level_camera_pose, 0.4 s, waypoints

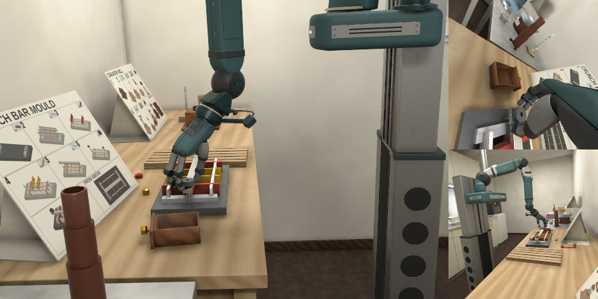R -97 331 980, -14 98 15, -71 0 -70, 36, tips 15 21 125, 24 72 125, 6 72 125. Base. Camera 412, -1 26 97, 100 5 0
R476583495486598515429500430036t500500500i500500500m500500500 B500500500

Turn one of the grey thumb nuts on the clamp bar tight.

R476583495486598515429500430023t501503500i500491500m500491500
